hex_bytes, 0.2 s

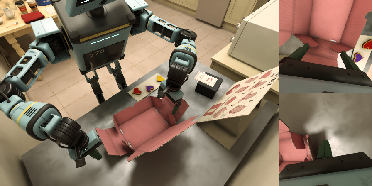R -192 675 220, 31 95 -9, -80 21 -56, 0. L 117 662 473, -13 99 -5, -55 -3 83, 106. Base. Camera 1555, -2 77 64, 100 3 0

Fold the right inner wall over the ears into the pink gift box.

800800800800800800F5681C7FD8197EB8057FA11E800800800
